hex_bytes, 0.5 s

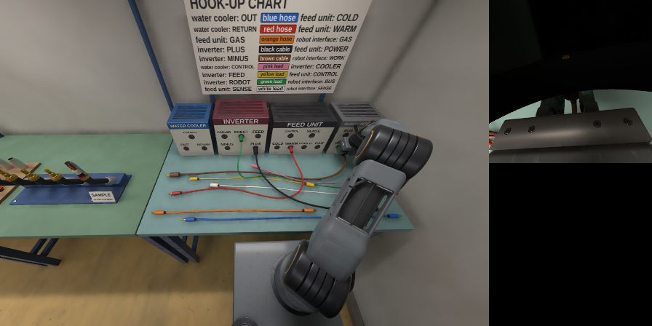R 476 565 556, -1 92 40, 100 0 2, 22. Base. Camera 628, 0 76 65, 100 0 0

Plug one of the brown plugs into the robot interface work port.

91B804881800800800FFF7FE8007FD
